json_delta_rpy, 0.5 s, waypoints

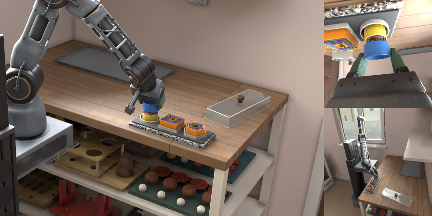R 346 -304 93, 60 8 -79, -12 99 1, 59. Base. Camera -1087 -1094 827, 80 42 -42, 49 -87 7

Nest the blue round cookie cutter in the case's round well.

{"arm": {"position": {"x": -0.5, "y": -0.3, "z": -9.0}, "rotation": {"roll": 0.0, "pitch": 0.1, "yaw": -0.5}, "grip": 0.57}, "base": {"forward": 0.1, "left": 0.0, "turn_left": 0.0}}
